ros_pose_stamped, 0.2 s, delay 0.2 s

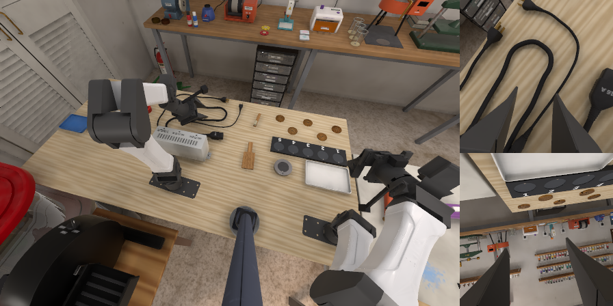R 279 -326 128, 87 19 -45, -22 97 -2, 75. L 389 293 80, 51 -32 -80, -81 -48 -32, 48. Camera -96 20 629, 49 15 -86, 30 -95 0
right_pose: {position: {x: 0.2786, y: -0.3263, z: 0.1276}, orientation: {x: -0.100, y: 0.846, z: 0.050, w: 0.521}}
right_gripper: {position: 0.0750}
left_pose: {position: {x: 0.3894, y: 0.2926, z: 0.0804}, orientation: {x: -0.801, y: 0.508, z: -0.316, w: 0.002}}
left_gripper: {position: 0.0480}

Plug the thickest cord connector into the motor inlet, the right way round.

left_pose: {position: {x: 0.3893, y: 0.2783, z: 0.0695}, orientation: {x: -0.811, y: 0.553, z: -0.192, w: 0.000}}
